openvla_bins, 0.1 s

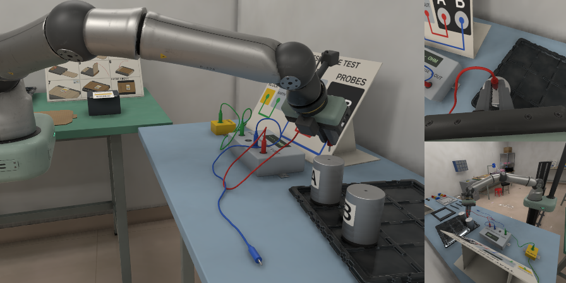R 236 -9 807, 48 51 71, 73 22 -65, 10. Camera 1192, 0 -95 -32

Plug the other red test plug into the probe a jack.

128 129 128 129 128 128 1
